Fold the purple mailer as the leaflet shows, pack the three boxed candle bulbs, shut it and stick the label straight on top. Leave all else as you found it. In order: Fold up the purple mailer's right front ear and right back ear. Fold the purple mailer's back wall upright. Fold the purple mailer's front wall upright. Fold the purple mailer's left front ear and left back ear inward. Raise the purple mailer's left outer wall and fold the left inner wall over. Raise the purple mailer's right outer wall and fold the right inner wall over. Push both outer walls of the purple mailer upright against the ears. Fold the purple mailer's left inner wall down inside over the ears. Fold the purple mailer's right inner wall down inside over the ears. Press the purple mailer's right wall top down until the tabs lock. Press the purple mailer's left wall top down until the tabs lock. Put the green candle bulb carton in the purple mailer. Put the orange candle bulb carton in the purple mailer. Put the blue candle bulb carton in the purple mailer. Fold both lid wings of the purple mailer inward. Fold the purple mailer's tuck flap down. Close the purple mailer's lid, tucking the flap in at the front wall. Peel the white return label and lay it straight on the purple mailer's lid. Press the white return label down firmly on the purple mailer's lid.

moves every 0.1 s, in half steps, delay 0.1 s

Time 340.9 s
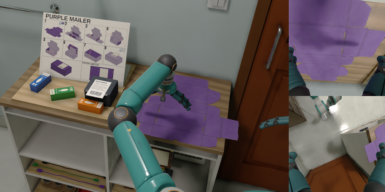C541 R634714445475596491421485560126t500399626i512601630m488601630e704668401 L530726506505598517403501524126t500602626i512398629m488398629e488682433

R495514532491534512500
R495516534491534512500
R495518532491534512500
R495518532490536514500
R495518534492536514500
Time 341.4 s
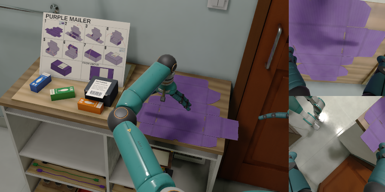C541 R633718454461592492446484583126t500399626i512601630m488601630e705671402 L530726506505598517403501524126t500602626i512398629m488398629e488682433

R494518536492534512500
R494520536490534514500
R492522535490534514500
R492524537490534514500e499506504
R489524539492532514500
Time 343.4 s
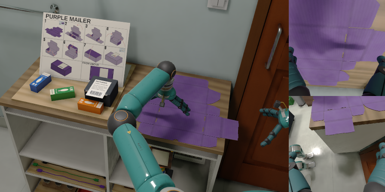C541 R626733481434573518531504595126t500399626i512601630m488601630e703680407 L530736507505599516403501525126t500602626i512398629m488398629e488686434

L501544502
L502534501
L500526500
L500514500
hold
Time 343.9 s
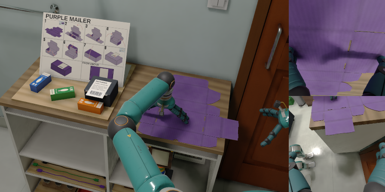C541 R626733481434573518530504595126t500399626i512601630m488601630e703680407 L531747507505598517403501525126t500602626i512397628m488398629e488692434

hold
R500504500 L516510494
R500508500 L534514489i500501501
R500510500 L555514482499502502500t500499500
R499510502 L568512477
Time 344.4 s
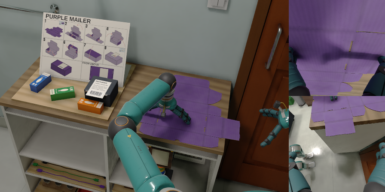C541 R626734480434573518530504595126t500399626i512601630m488601630e703681407 L534747506506598517403502525126t500603625i512397628m488398629e489693434

R499510502 L578512472
R499510502 L581512470500502500500i500503502e532500513
R499510502 L580512472
R500510500 L576512473499504502500i500504503
R502510501 L562512478t500499500
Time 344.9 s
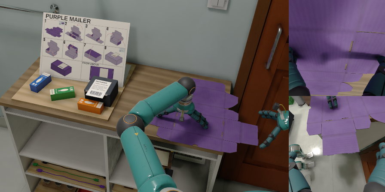C541 R626736481434573518530504595126t500399626i512601630m488601630e703682407 L553747500506598517403502526126t500602625i512397628m488398629e496692437

R502510501 L547514482
L528514489
hold
hold
hold
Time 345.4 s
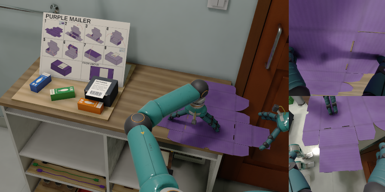C541 R626738480434573518530504595126t500399626i512601630m488601630e703682407 L562747497507598517404502527126t500601626i512398629m488398629e501693439

hold
hold
R501502504 Lt500501500
Li500501501
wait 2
R500500500
R499504502 Lt500499501
R493526504e495504509
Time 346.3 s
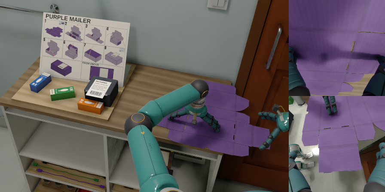C541 R626738481434573518530504595126t500399626i512601630m488601630e703683408 L563747497507598517404502527126t500603625i512398628m488398629e501693439

R486552506e489512518 L501512498499500502500
R481564509
R481562509 Lt500498501
R474544512
R468528512
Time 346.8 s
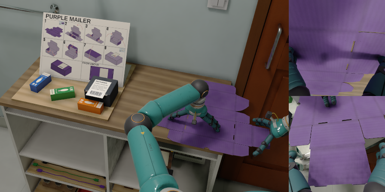C541 R622750482434573518530504595126t500399626i512601630m488601630e700687412 L563747496507598517404502527126t500603625i512397628m488398629e501693439

R466504511
R469484508499500498500 Lt500499501
R478466506
R482458505
R481454507501500498500
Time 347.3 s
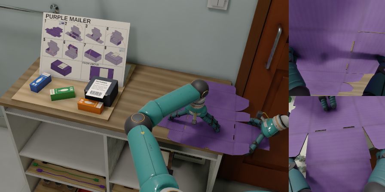C541 R615750485435574518530504595126t500399626i512601630m488601630e696687417 L563747497507598517404502527126t500602625i512397628m488398629e501693439

R475456508502498494500i500502498
R464462511502496494500i500503498 Li500503502
R455468513502494494500e468476526
R450480515504494495500t500499499i500503498
R450494517505494495500
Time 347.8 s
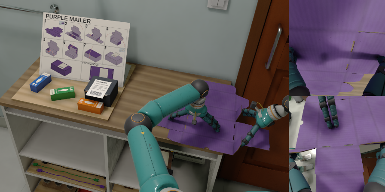C541 R607739487437576517528502596126t500399626i512603628m488601630e691682421 L563747496507598517404502527126t500602625i512398629m488398629e501693439

R450506515505494497500t500498499
R455512513504496499500i500499501 Lt500498502
R464518511502496501500 Li500501501
R475526510502496499500i500498502
R478528506i500498501
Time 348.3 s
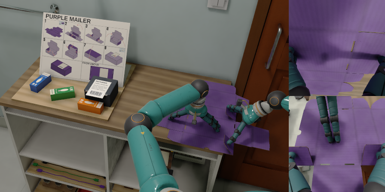C541 R595740490438577517523498597126t500397625i512604627m488601630e682683427 L563747496507598517404502527126t500603625i512398629m488398629e501693439

R482524503m500502498 Lt500497502
R504498501t500501500m500503498
R527476493498502501500e523482484
R549470489495504503500t500501500e538482473
R560480485495506505500m500499501e546490467
